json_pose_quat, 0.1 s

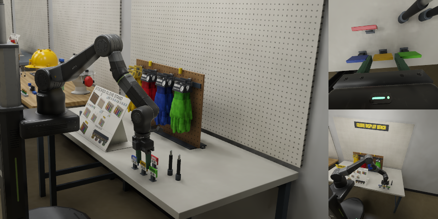R 269 -595 54, 7 0 -100, 0 -100 0, 65. Base. Camera -587 -1922 718, 57 78 -25, 82 -58 4
{"arm": {"position": [0.269, -0.595, 0.054], "rotation": [0.000, -0.999, -0.001, -0.035], "gripper": 0.065}, "base": [0.000, 0.000, 0.000]}

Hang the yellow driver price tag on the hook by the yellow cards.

{"arm": {"position": [0.269, -0.594, 0.054], "rotation": [0.001, -0.999, -0.005, -0.035], "gripper": 0.025}}
